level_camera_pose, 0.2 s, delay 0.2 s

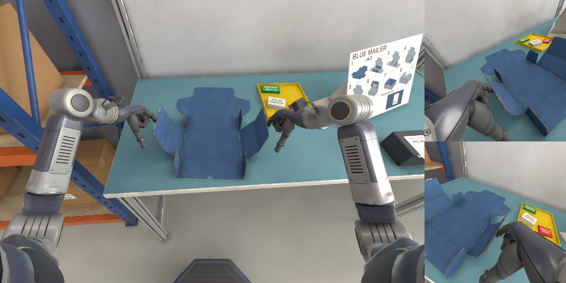R 197 480 400, -39 91 -13, -14 9 99, 62, tips 15 -8 124, 16 93 126, 6 43 75, -10 40 66, -22 39 60. L -209 480 416, 38 91 -16, -21 -8 -98, 67, tips 15 9 124, 16 -102 125, 6 -44 74, -10 -40 66, -21 -39 60. Base. Head 0 52. Camera 1509, 0 79 62, 100 0 0
R549620350461591487486509599062t500500500i500500500m500500500r500500500l500500500 L448620354538591484479492402067t500500500i500500500m500500500r500500500l500500500 B500500500 E500500

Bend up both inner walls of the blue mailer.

R564618349461591487486508599060i500497501l501500500 L433618354538591484479492403067i499501500m500500501r500500499
